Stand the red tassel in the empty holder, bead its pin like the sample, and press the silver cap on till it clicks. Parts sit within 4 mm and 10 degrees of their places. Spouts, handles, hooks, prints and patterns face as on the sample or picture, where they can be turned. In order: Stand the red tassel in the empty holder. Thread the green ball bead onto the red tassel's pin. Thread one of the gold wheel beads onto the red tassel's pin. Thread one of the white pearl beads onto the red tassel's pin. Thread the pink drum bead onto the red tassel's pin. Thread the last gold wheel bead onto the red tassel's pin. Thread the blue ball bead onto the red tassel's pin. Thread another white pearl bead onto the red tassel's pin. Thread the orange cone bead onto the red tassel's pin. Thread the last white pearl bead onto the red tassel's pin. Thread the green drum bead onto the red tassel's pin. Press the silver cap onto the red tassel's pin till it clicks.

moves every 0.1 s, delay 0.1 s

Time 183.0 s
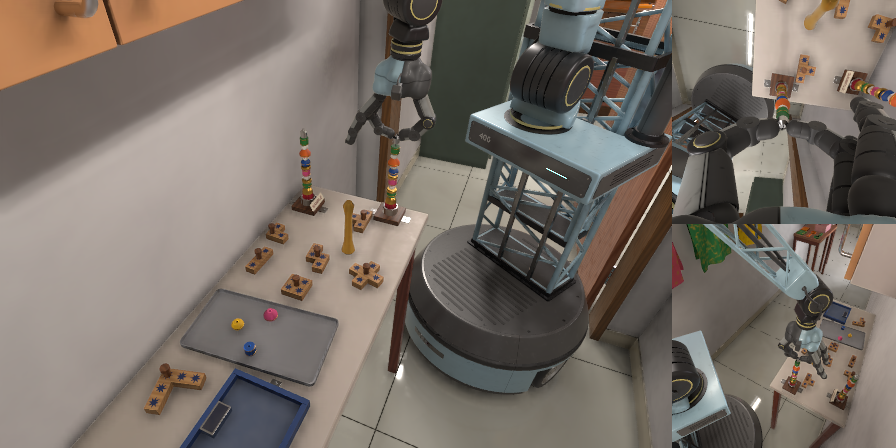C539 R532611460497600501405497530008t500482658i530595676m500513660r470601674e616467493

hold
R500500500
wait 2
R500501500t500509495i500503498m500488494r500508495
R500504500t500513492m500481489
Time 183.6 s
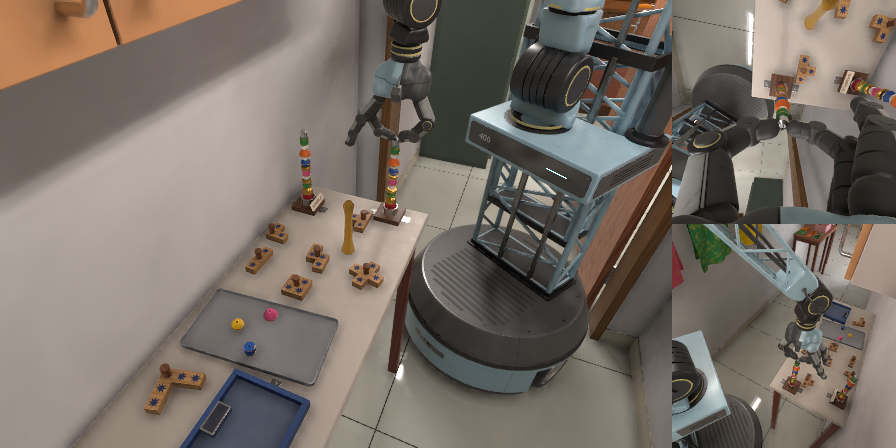C539 R532611460497600501405497530008t500482658i530595676m500513660r470601674e616468493

R500505500t500514492i500501499
R500506500i500499501m500479488r500504497
R500507500i500498501
R500509500r500502499
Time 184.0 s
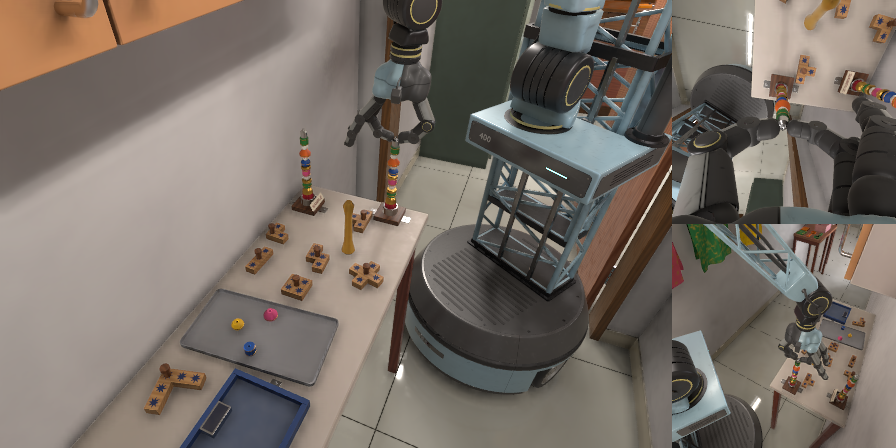C539 R531612460497600501405497530008t500483657i530596676m500514660r470605672e615467492

hold
hold
hold
R500505500t500511495i500499500m500481490
R500500500t500509496m500484492
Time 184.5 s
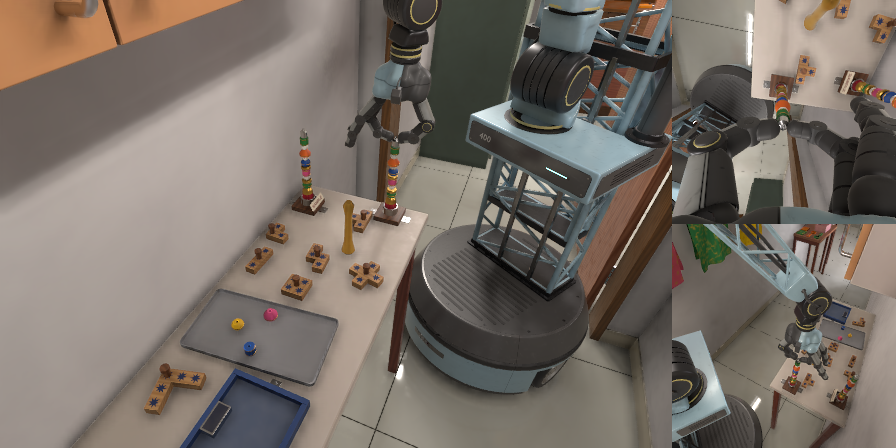C539 R531612460497600501405496530008t500483657i530595676m500514660r470606671e615468492

R500497500t500508496m500486493
R500494501t500507496m500488493
R500494500t500507496m500489494
hold
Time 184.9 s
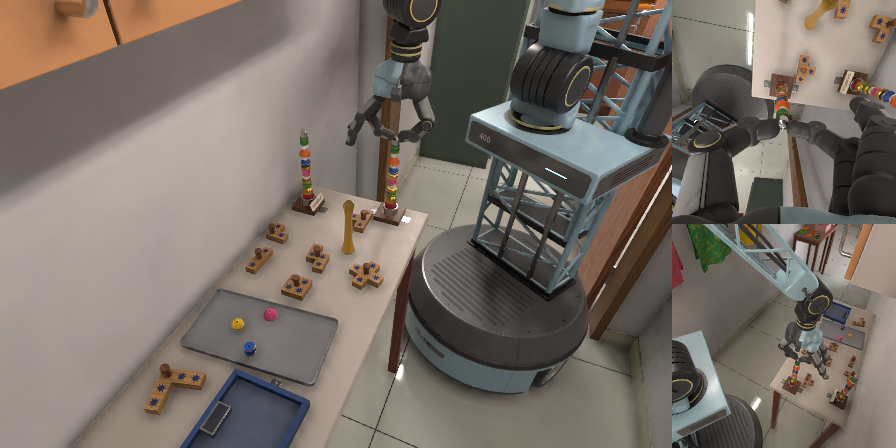C539 R532610460497600501405497530008t500482658i530594676m500513661r470606671e617468493

Rt500506497m500490495
hold
Rm500491495
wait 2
R500501501
R500503500
